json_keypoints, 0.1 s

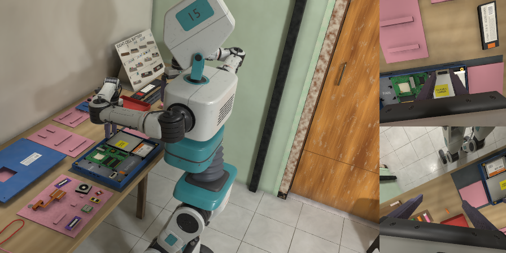R 304 -355 175, 0 0 -100, 55 83 0, 128. L 486 -53 51, 0 0 -100, -1 -100 0, 43. Base. Camera -409 1313 1094, 29 -81 -51, -91 -40 12
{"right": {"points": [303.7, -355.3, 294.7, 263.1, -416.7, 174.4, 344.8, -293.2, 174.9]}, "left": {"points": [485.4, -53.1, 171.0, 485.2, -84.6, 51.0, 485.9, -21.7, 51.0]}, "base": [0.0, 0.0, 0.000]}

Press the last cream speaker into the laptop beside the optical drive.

{"right": {"points": [303.8, -355.4, 294.6, 263.2, -416.7, 174.4, 344.8, -293.3, 174.9]}, "left": {"points": [485.2, -53.2, 163.8, 485.2, -79.1, 43.8, 485.9, -27.2, 43.9]}, "base": [0.1, -0.1, 0.000]}
